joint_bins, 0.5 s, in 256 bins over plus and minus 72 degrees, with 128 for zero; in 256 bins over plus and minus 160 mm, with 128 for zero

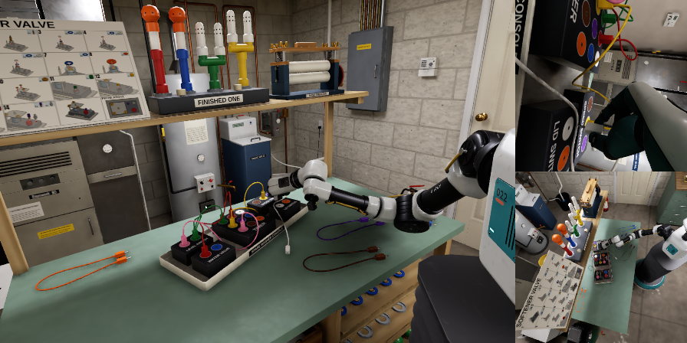R joints 14 40 101 7 -57 -25, 542 -531 98, 29 -73 -61, 94 33 4, 3, tips 16 33 124, 16 58 126, 7 45 65, -10 43 57, -22 41 52. Torso joints 326. Base. Camera 359 474 547, 23 -92 -32, -97 -22 -6

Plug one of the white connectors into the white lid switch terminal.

123 131 134 128 126 133 1 128 128 128 128 128 128 128 128 128 128 128 128 128 128 128 128 128 128 128
